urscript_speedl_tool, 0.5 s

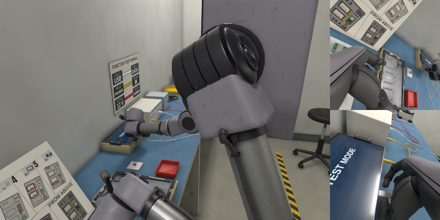R -162 598 1153, -25 96 14, 48 0 87, 9, tips 14 29 108, 22 63 109, 5 43 68, -12 42 61, -27 38 56. L -128 455 563, 39 23 89, 80 -57 -20, 96, tips 15 12 123, 26 -105 124, 5 -106 125, -16 -106 122, -40 -102 103. Base. Camera 1440, -1 35 94, 100 3 0

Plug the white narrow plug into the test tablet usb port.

speedl(in_tool([-0.042, 0.011, -0.005, 0.10, 0.00, 0.15]), a=5) # right
rq_move(230) # right
set_thumb([0.000, 0.000, 0.000]) # right
set_index([0.000, 0.000, 0.000]) # right
set_middle([0.000, 0.002, 0.009]) # right
set_ring([0.001, -0.003, 0.010]) # right
set_little([-0.001, -0.001, 0.004]) # right
speedl(in_tool([0.000, 0.000, 0.000, 0.00, 0.00, 0.00]), a=5) # left
rq_move(0) # left
set_thumb([0.000, 0.000, 0.000]) # left
set_index([0.000, 0.000, 0.000]) # left
set_middle([0.000, 0.000, 0.000]) # left
set_ring([0.000, 0.000, 0.000]) # left
set_little([0.000, 0.000, 0.000]) # left
set_base([0.000, 0.000, 0.000])
